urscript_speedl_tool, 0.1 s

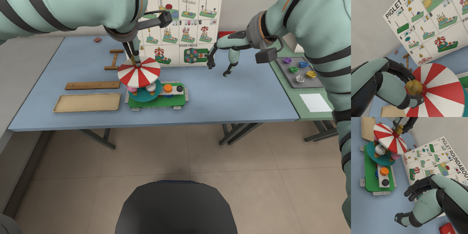R 126 260 297, 0 100 0, -70 0 72, 35, tips 12 15 105, 20 63 105, 5 63 105. L -122 250 329, 0 100 0, 49 0 -87, 31, tips 13 -18 105, 20 -61 105, 5 -61 105. Base. Head 1 46. Camera 439, 0 89 47, 100 0 0

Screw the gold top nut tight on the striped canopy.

speedl(in_tool([0.000, 0.000, 0.000, 0.00, 0.00, 0.00]), a=5) # right
rq_move(144) # right
set_thumb([0.000, 0.000, 0.000]) # right
set_index([0.000, 0.000, 0.000]) # right
set_middle([0.000, 0.000, 0.000]) # right
speedl(in_tool([0.000, 0.000, 0.000, 0.00, 0.00, 0.00]), a=5) # left
rq_move(167) # left
set_thumb([-0.001, -0.033, 0.000]) # left
set_index([0.001, 0.017, -0.007]) # left
set_middle([0.000, 0.012, 0.011]) # left
set_base([0.000, 0.000, 0.00])
set_head([0.00, 0.00])
